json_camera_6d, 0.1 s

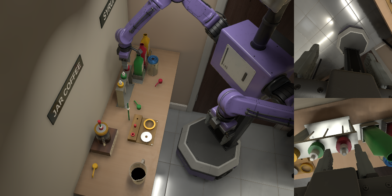R -120 -200 1414, -1 56 83, 22 -81 55, 46. L 279 132 971, -2 57 82, -46 -73 50, 94. Base. Camera 1280, 1 -57 -82
{"right": {"position": [-0.120, -0.200, 1.414], "rotation": [-0.976, -0.187, 0.114, 0.219, -0.806, 0.550], "gripper": 0.046}, "left": {"position": [0.279, 0.132, 0.971], "rotation": [-0.887, 0.371, -0.273, -0.461, -0.734, 0.499], "gripper": 0.094}, "base": [0.000, 0.000, 0.000]}

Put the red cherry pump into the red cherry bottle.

{"right": {"position": [-0.120, -0.184, 1.439], "rotation": [-0.976, -0.190, 0.110, 0.219, -0.803, 0.554], "gripper": 0.046}, "left": {"position": [0.279, 0.132, 0.972], "rotation": [-0.887, 0.371, -0.273, -0.461, -0.734, 0.499], "gripper": 0.094}, "base": [0.000, 0.000, 0.000]}
